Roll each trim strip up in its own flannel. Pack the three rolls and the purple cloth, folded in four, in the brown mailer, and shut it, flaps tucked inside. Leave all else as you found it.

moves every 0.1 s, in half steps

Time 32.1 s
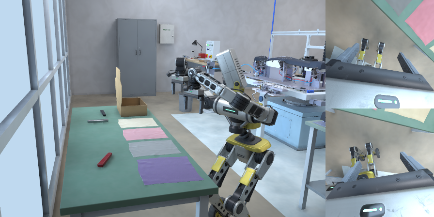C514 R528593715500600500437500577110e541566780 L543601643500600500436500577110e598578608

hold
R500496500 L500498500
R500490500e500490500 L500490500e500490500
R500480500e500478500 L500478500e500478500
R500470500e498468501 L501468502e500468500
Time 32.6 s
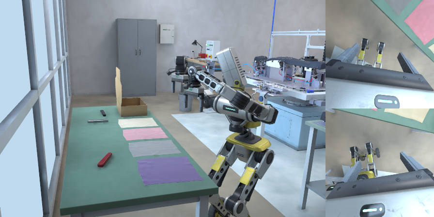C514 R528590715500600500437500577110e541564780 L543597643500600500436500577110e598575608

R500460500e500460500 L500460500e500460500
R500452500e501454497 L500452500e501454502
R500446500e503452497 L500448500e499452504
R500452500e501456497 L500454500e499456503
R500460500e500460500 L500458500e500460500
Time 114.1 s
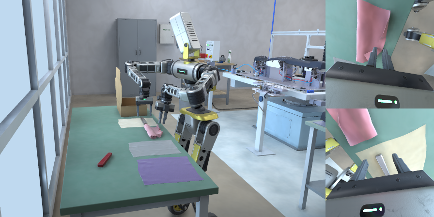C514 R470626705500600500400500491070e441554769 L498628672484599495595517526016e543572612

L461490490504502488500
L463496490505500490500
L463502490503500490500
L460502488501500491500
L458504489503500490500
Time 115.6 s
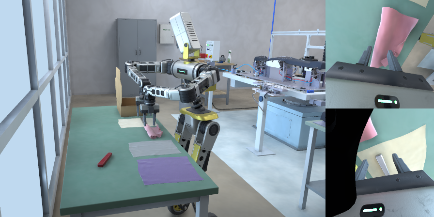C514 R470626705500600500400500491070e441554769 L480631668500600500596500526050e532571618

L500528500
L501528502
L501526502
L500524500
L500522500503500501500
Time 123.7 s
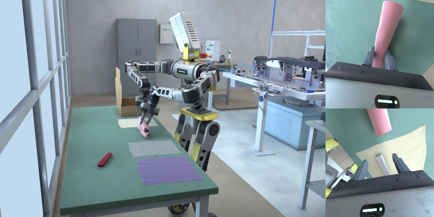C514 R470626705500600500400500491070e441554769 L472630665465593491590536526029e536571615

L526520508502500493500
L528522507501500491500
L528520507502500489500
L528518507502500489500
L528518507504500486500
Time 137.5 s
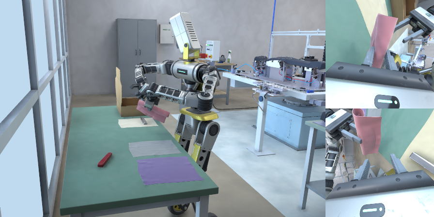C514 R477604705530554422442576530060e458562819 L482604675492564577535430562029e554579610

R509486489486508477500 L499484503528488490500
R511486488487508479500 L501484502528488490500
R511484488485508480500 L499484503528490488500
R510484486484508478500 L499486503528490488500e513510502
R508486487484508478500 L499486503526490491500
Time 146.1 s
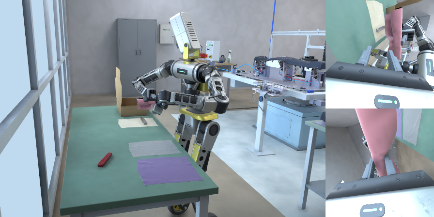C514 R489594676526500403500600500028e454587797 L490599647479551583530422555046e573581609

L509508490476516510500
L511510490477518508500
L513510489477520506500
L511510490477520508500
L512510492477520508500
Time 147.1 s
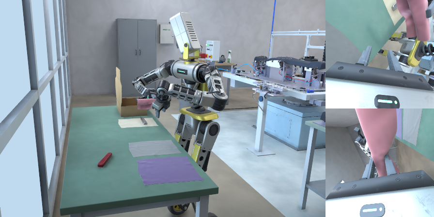C514 R489594676526500403500600500028e454587797 L498605642495581559562456565046e571577607

L516514492479520507500
L516516492479520507500
L517516494477520508500
L517516494477520508500
L517516494477518508500
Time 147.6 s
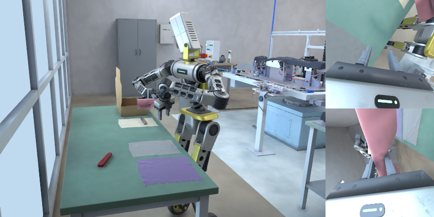C514 R489594676526500403500600500028e454587797 L502610640498591541576474560046e572576607

L518518496477518508500
L520518497477520508500
L520518495477520506500
L518516496479518505500
L516516499479518507500
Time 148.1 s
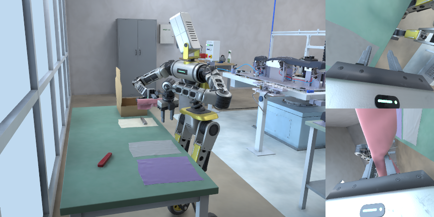C514 R489594676526500403500600500028e454587797 L507614639498598521587491549046e576575606

L515514499483516506500
L511510501487512505500
hold
L502502499498502501500
hold
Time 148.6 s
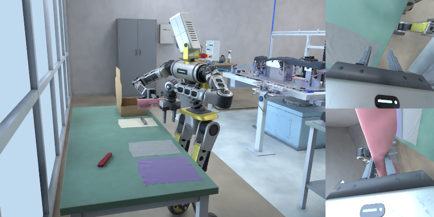C514 R489594676526500403500600500028e454587797 L509616639496599514591498542046e577574606

hold
R497498516
R493498534
R488500544
R487500547
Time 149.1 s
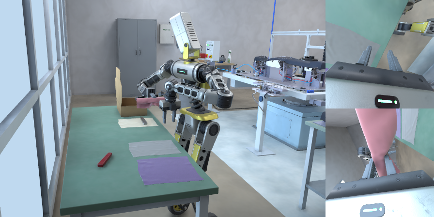C514 R487594683526500404500600501028e463594806 L509616639496599514591498542046e578574606

R491502535504498505500
R496506514514498510500e476460510
R498510501521498512500e456448494
R496514499524498513500e471470491
R493520498524498515500
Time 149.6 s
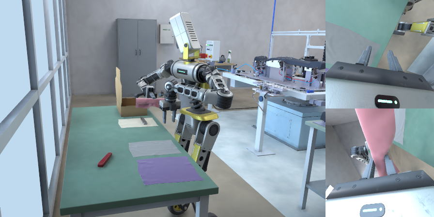C514 R486597686527518406490598516028e461589810 L509616639496599514590497543046e577574606

R490524497524498515500
R490526497526498514500
R491528499527498516500
R491530499527498516500
R490530497527498516500
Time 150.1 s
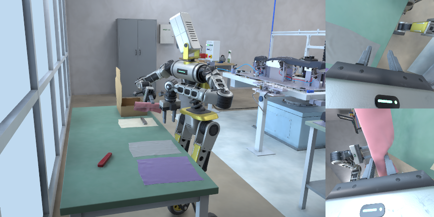C514 R484605686524544414476589539028e458589804 L509616639496599514590498542046e577574606

R490532497526498514500
R493532498525498512500
R494532496527500510500
R494532489529504505500
R497534484530508502500
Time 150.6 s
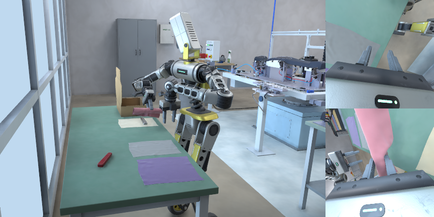C514 R482614684519567428469574560028e454590794 L509616639496599514590498542046e577574606

R497538480528508503500
R500540475528508501500
R500542470530508500500
R503544467530506500500
R503544465528506503500
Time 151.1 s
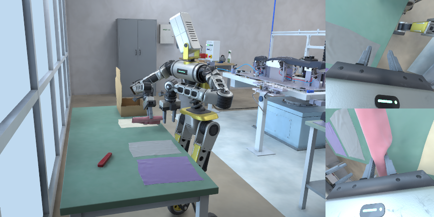C514 R482625676514584448473554580028e452592774 L509616639496599514590498542046e577574606

R503540467526508502500
R504532473520506502500
R502522482513504502500
hold
hold
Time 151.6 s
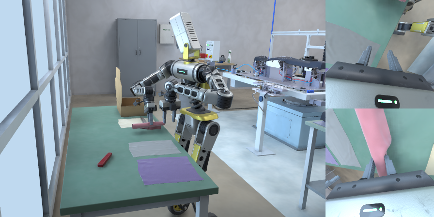C514 R482631671511591459476542587028e454592761 L509616639496599514591498542046e577574606

hold
hold
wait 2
R498504501
R498510501503500501500
R497516503504500501500
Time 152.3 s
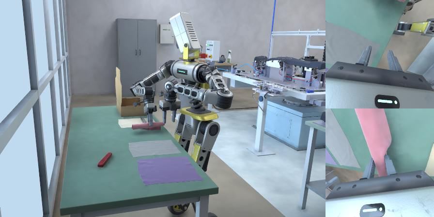C514 R482633671511591460476541588028e454593761 L509616639496599514590498542046e577574606

R495518504506500500500
R496518506509500501500
R496514508510500503500
R496510508512500504500
R495510510516500505500
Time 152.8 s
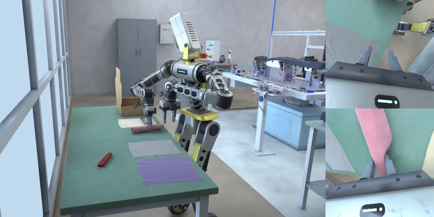C514 R481637673508595469475532591028e454592759 L509616639496599514590498543046e577574606

R495510510518500504500
R497510510516500505500
R496508512516500505500
R496508512516500505500
R495508510516500505500
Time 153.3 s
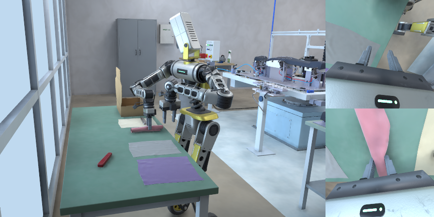C514 R480640676504599485474516595028e454590753 L509616639496599514590498542046e577574606

R495506510516500503500
R498506511516500503500
R496506512516500505500
R497504510514500504500
R498502507510500503500
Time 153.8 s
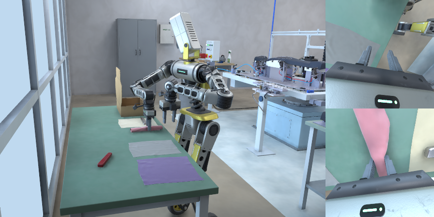C514 R479641679501600499474502596028e455588748 L509616639496599514590498542046e577574606

R499502504
hold
hold
R500502500500500500520
hold
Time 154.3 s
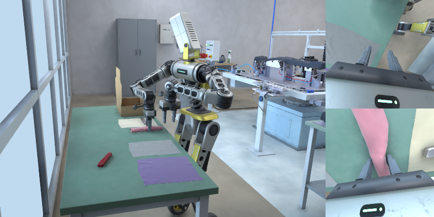C514 R479641679500600500473500596049e455588748 L509616639496599514590498542046e577574606

hold
hold
hold
hold
R500488500
R500478500
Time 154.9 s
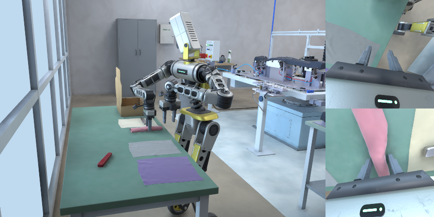C514 R479640679500600499473501596048e455588747 L509616639496599514590498542046e577574606

R500466500502500499500
R500458500
R499452498500496500500
R496454499500494500500
R490456501500492500500
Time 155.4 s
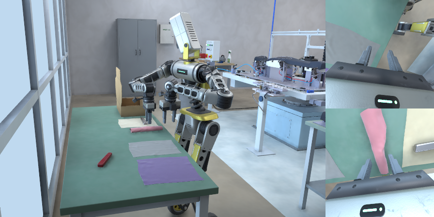C514 R478628679500600500471500596048e453583746 L509616639496599514590498542046e577574606

R484458501500490500500
R484466501500492500500
R485474501500494500500
hold
hold
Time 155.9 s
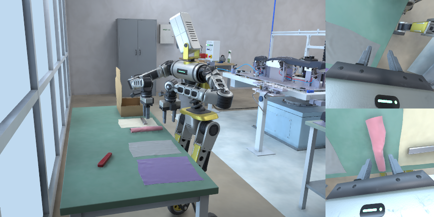C514 R475621679500600500465500594048e451578746 L509616639496599514590498542046e577574606

R500500500
hold
B500500499
B500500492
B500500477
R498500501 L499500503 B500500461
B500500448
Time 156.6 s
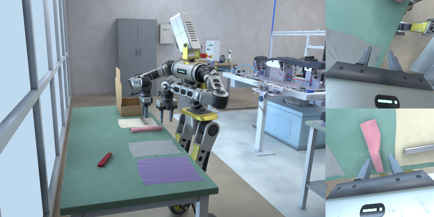C514 R472621684500600500471500596048e452578753 L503616642497599514593498537046e569574605

R499500503 L498500501 B500500438
L498500501 B500500431
B500500430
B500500432
B500500439
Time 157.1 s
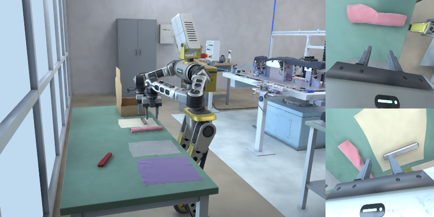C514 R462621707500600500496500600048e460578778 L482616658501599514599497512046e537575606

B500500449
B500500462
L501500497 B500500478
R499500498
hold
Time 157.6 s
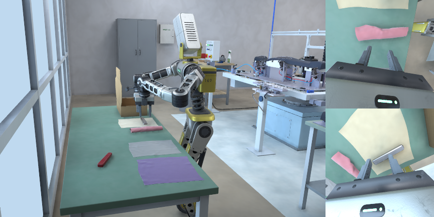C514 R460621718500600500508500600048e467578789 L474616668503599514600497500046e522575609

hold
R500500500
hold
hold
R501500510500506500493 L501500510500498500493
R505500520500514500500e498490526 L503500522500496500500
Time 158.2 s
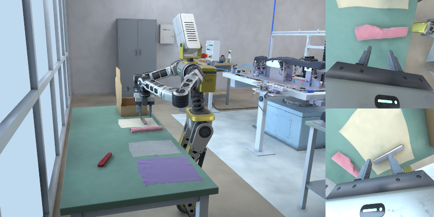C514 R460621719500600500509500600048e467578790 L474616668502599514600498501045e522575609

R507502532497522499493e498486539 L507502533498494501500
R509502537497526497500e503494546 L508504542498492501493
R510504541497528497500 L509506544498490501500
R511506538497530499493 L509508544498490501496
R512508536499530498500 L510510541498490501500
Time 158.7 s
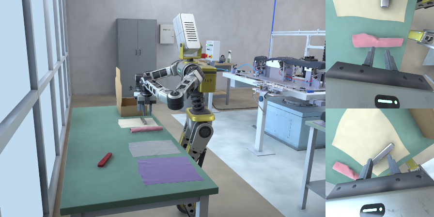C514 R463622728501600497533502594035e468577801 L477618679501599513600498509028e516579613

R512508534499528498493 L510512541500492500500
R512508534497528499500 L509514539500492500500
R513510532497530499500 L511514538498490501500
R514510527497530497500 L513516538498490501500
R514510523497530497500 L510518537501492502500
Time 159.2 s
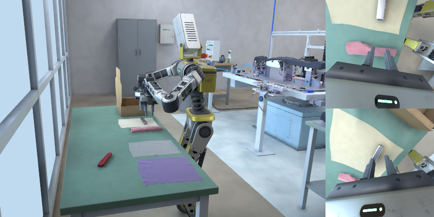C514 R466625737502600495558503581028e472580811 L479621689499599511598499518028e509585620

R515512520499528498500 L510518535501492502500
R517512519499528498500 L511518532498490501500
R518514517499530498500 L513518532498490501500
R518516515499530496500 L513518532498492501500
R520520514499528496500 L512520530500496500500
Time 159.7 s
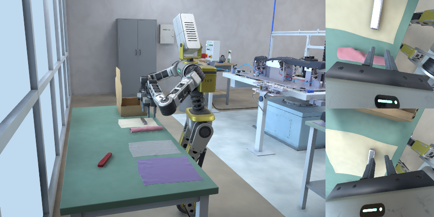C514 R471628742502600493578503562028e476583817 L482626698497599510597500526028e506590626

R518522515499528496500 L512524528
R519524512499530498500 L514528527
R518526511499530498500 L515530526
R520528510499528496500 L515532525
R520528510499528496500 L512532523
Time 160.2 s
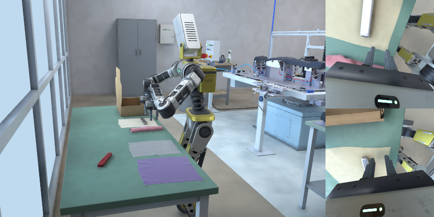C514 R476635745503600491592501539028e481588822 L486634706497599510597500526028e505596632

R517522507499524498500 L510528518
R511516502499516498500 L508520512
R505510502499508498500 L504512505
R501504502
hold
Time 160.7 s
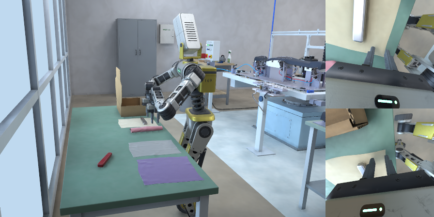C514 R478639746503599490597499526028e484590823 L488639708497599510597500526028e505598634

hold
R500502500 L500502500
R500504500 L500504500
R500508500 L500508500
R500510500501500502500 L500510500
R500510500 L500510500
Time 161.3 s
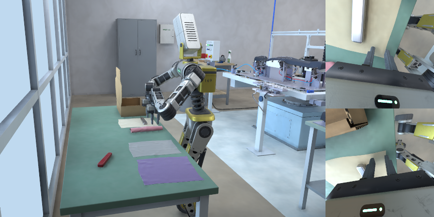C514 R478641746503599490596500526028e484591823 L488641709497599510597500526028e506599634

R500510500 L500510500
R500508500 L500508500
R500506500 L500506500
hold
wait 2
R502502499 L500502500
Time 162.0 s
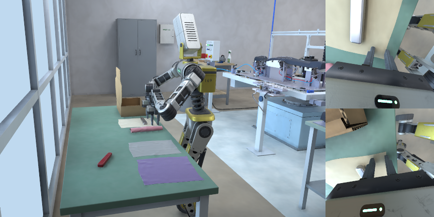C514 R478642746502600490596500526028e485591823 L488642709497599510597500526028e507599634

R501506497 L500504500
R501510497 L500506500
R500514500
R500514500
L500508500
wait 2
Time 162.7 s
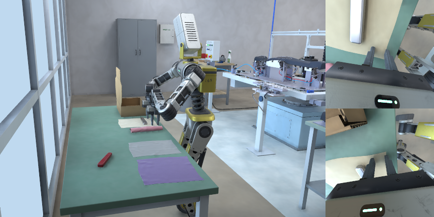C514 R478642746502600490596501526028e485592823 L488642709497599510597500526028e507599634

R500512500497500499493 L500508500499500498493
hold
R501510502500500500493 L500506500500500500493
hold
R501510502500500500495 L500506500499500498495
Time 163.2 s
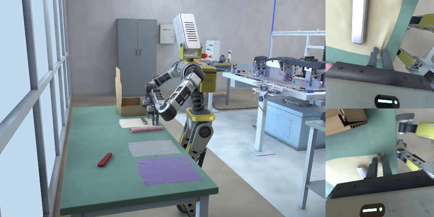C514 R478642746502599490596501527010e485592823 L488642709497599510597500526010e507599634

hold
R501512502499500498497 L500508500500500500497
hold
R501510502502502499497 L502508499500500500497
hold
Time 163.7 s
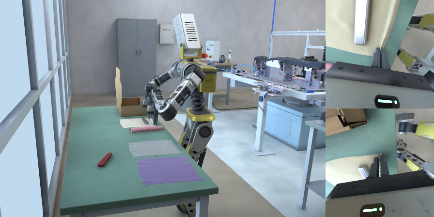C514 R478642746502599490597501526006e485592823 L488642709497599510597501526002e506599634

hold
R501512502499500498504
hold
R501510502
hold
hold
R501512502
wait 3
R498506501 L499504498
R496502501501500497500 L499498496
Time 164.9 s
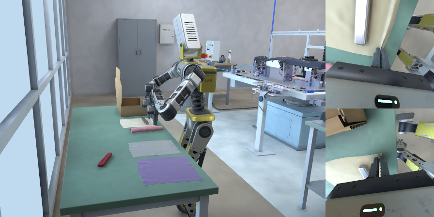C514 R478642746502599489597501526006e485592823 L488642709497599510597500526002e507599634

R494494500 L495492498501500496500
R491486499502500499500 L492484496
R489482498501500497500 L490480497501500496500
R487482498501500497500 L488482496
R486484496501500497500 L486484496501498496500
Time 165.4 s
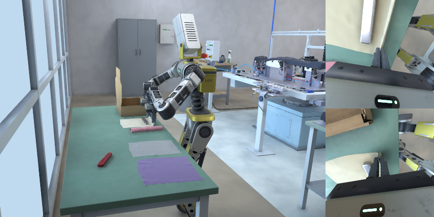C514 R476638745504599491596498526006e483590822 L485638708500599511596497526002e505598634

R486484496501500497500 L486486496501500496500
R484486495501500497500 L484488495501500496500
R482490496501500497500 L482490496501500496500
R480492496501500497500 L481492494502500493500
R479494494501500496500 L481494494502500493500
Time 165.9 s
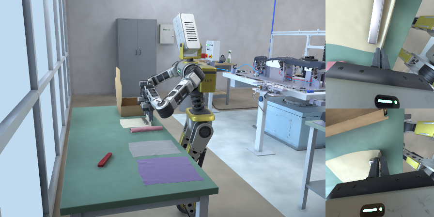C514 R471635744507599491596495526006e480588820 L480635706505599512596491526002e503595634

R479498494 L481498494502500495500
R480500496501500497500 L481500494501500496500
R480502496501500497500 L481504494501500496500
R481506494501500497500 L479506494501500496500
R481508494501500497500 L481508494502500493500
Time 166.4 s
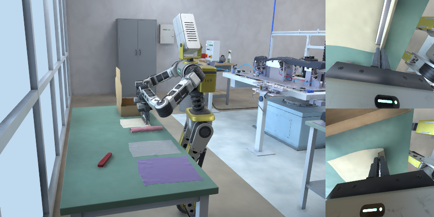C514 R465636742510599492596492526006e478588817 L475635705510599513596487526002e502594634

R482508496501500497500 L482508496
R482510496501500496500 L482510496501500496500
R482514498 L484512495501500496500
R484516497 L484514495501500496500
R486516496502500499500 L485516494
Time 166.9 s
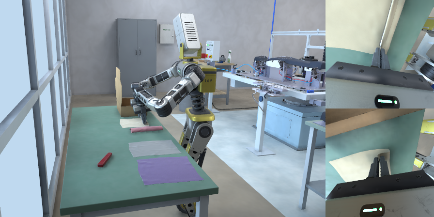C514 R461638741513599493596489526006e477588814 L471638704515598515595482526002e501594635

R489514498 L490514495
R493518498500500500500 L492516496500500500504
R496518499
L497516497
hold
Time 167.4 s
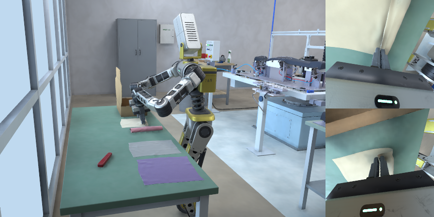C514 R459640741515599493596487526005e476588813 L469639703512598516595484526002e500594635

L501514497
hold
hold
hold
hold
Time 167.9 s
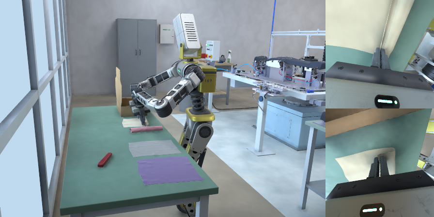C514 R459641741513599493596489526005e477589813 L469640703515598515595482526002e501595635

R500500500500500500515 L500500500500500500516
R500500500500500500513
hold
hold
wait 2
R495500498501500502500 L496500499498500501500
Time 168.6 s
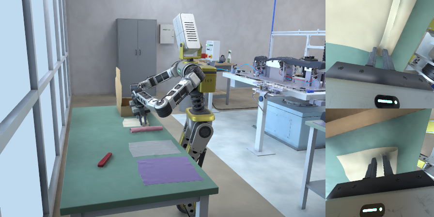C514 R459641741513599493596489526018e477589813 L469640703515598515595482526018e501595635

R489498498 L489500499499500503500
R486494496499500504500 L485496499499500504500
R486492496498500507500 L484494497499500504500
R490490497498500507500 L487490498498500507500
R494486500498500507500 L489488499496500508500
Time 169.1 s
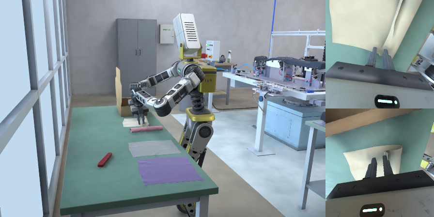C514 R456639740508599492596494526018e476588812 L465639703510599513596487526018e500594636

R494482502498500507500 L489484499496500508500
R497480503498500507500 L492480501499500509500
R497482503498500505500 L496480499498500507500
R499486503499500504500 L497486499498500505500
L498492501
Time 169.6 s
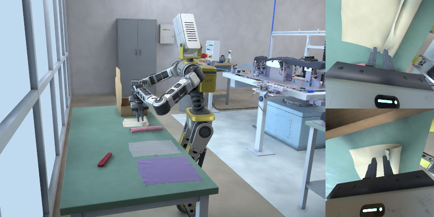C514 R455634741503600491596500526018e476586814 L464634703504599511596493526018e498592635

R501498502500500500500
hold
R500500500
R500500500498500501532 L500500500500500500509
R503490503496496499500 L496498501
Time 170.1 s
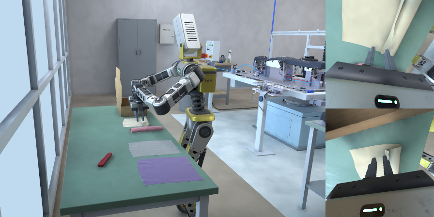C514 R455634741503599490596500527032e476586815 L464634703504599511596493526027e498592635

R507476508492490501500 L493494504498500501500
R513462513487482500500 L487490506496500501500
R516452516483476500500 L486490507496500501500
R516448516481474500500 L483490506494500502500
R516452516482476502500 L483490506494500502500
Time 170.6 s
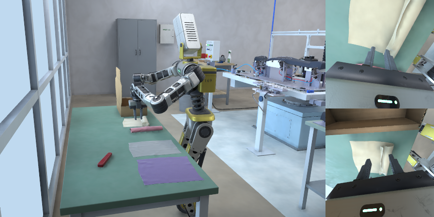C514 R459622745505597477590506544050e479582824 L460631704503600507596495526027e495590639

R515456514481476500500 L484490508494500502500
R513460513481476500500 L484492508496500501500
R510466511481476506500 L484494508496500501500
R510470511483478512500 L483494506494500502500
R508472510484478514500 L484494508494502502500
